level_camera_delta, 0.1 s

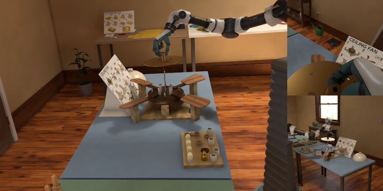R 68 433 1643, 6 91 -41, -99 0 -14, 19, tips 17 30 124, 25 61 125, 8 65 125, -10 43 56, -22 42 51. Base. Camera 1524, -4 38 92, 100 9 0

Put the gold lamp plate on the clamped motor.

R500508497503488502485t504536483i496485494m497480491r500500500l501500500
